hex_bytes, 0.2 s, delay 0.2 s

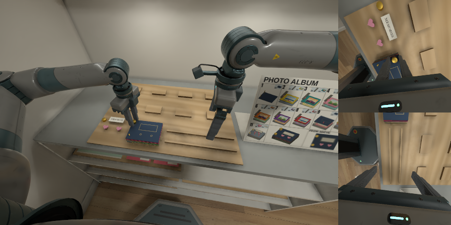R 159 364 293, 0 100 1, 28 -1 96, 128. L -172 471 382, 0 100 0, 35 0 94, 30. Base. Head 9 47. Camera 531, 0 73 68, 100 0 0

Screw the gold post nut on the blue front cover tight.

8008008008008008000008067F98017E88057FBE49800800800800800
